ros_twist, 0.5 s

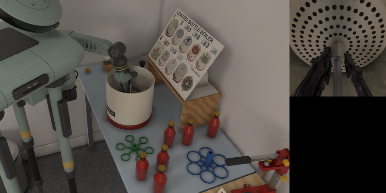R 548 -118 861, -1 -34 -94, 100 -1 -1, 24. Base. Camera -390 -830 1810, 65 43 -63, 59 -81 6

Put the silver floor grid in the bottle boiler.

twist: {linear: {x: -0.001, y: -0.001, z: -0.045}, angular: {x: 0.00, y: 0.00, z: 0.00}}
gripper: {position: 0.015}
cmd_vel: {linear: {x: 0.000, y: 0.000}, angular: {z: 0.000}}
